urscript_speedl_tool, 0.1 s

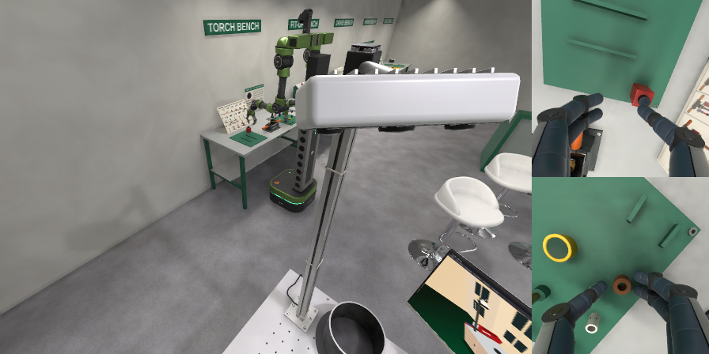R 254 1060 2638, 0 100 0, 0 0 -100, 36, tips 0 -27 146, 12 26 147, -12 26 147. L -147 952 2285, 1 100 0, -85 1 52, 47, tips 0 32 146, 12 -32 146, -12 -31 146. Base. Camera 1866, 1 59 81, 100 -1 0

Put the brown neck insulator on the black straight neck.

speedl(in_tool([0.000, 0.000, 0.000, 0.00, 0.00, 0.00]), a=5) # right
rq_move(233) # right
set_thumb([0.000, 0.000, 0.000]) # right
set_index([0.000, 0.000, 0.000]) # right
set_middle([0.000, 0.000, 0.000]) # right
speedl(in_tool([0.000, 0.000, 0.000, 0.00, 0.00, 0.00]), a=5) # left
rq_move(161) # left
set_thumb([0.000, 0.000, 0.000]) # left
set_index([0.000, 0.000, 0.000]) # left
set_middle([0.000, 0.000, 0.000]) # left
set_base([0.000, 0.000, 0.00])
